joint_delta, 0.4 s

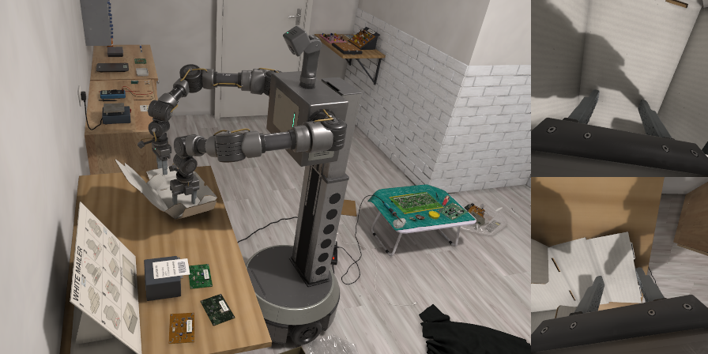R joints 90 29 -113 76 -65 9 -50, 592 -271 32, -1 8 -100, 14 -99 -8, 56. L joints 87 -4 -112 67 -64 7 81, 558 -6 15, 1 -7 -100, -99 -15 0, 70. Torso joints 744. Base. Camera 926 1505 1139, -37 -76 -53, -92 39 8

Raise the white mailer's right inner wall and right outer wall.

R521493518518479517521498 L487498494488513497493500 T499 B500500500
